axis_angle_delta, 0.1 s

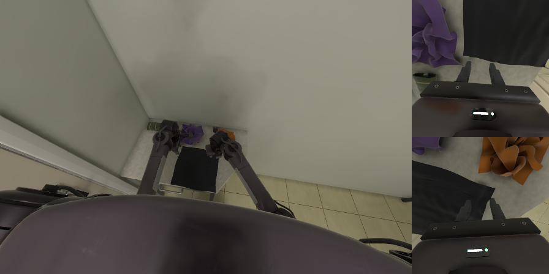R 466 8 852, 14 3 -99, 35 -94 2, 44. L 468 227 850, 0 -2 -100, -100 -3 0, 42. Base. Head 9 57. Camera 124 11 1562, 53 8 -84, 15 -99 0

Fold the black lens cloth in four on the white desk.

right position: -1.0 -0.1 -0.2; rotation: -0.07 0.06 1.00 8.5; gripper: 4.7
left position: -0.9 -0.1 -0.1; rotation: -0.08 0.12 -0.99 0.5
